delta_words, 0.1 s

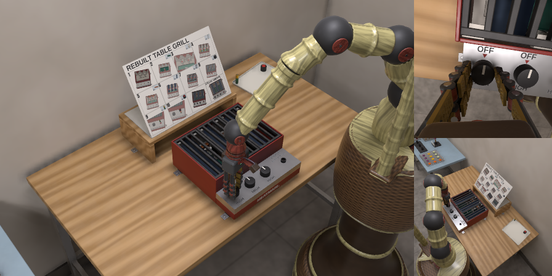R 91 1386 1150, 1 100 0, 62 0 78, 38. Base. Camera 1503, 0 70 71, 100 0 0

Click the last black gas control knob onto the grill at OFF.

R down 2 close 10
